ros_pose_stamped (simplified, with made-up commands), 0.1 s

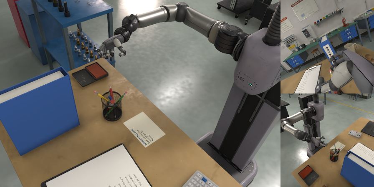R 532 -343 247, 43 87 -23, 89 -45 -4, 31, tips 13 9 91, 13 70 92, 5 36 62, -8 34 55. Camera 944 318 844, -45 -54 -71, -79 62 3
pose: {position: {x: 0.5316, y: -0.3427, z: 0.2466}, orientation: {x: -0.675, y: -0.398, z: -0.521, w: 0.339}}
gripper: {position: 0.0313}
thumb: {thumb_x: 0.0125, thumb_y: 0.0091, thumb_z: 0.0914}
index: {index_x: 0.0127, index_y: 0.0696, index_z: 0.0915}
middle: {middle_x: 0.0054, middle_y: 0.0364, middle_z: 0.0620}
ring: {ring_x: -0.0084, ring_y: 0.0341, ring_z: 0.0550}

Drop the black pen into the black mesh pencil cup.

finished: true
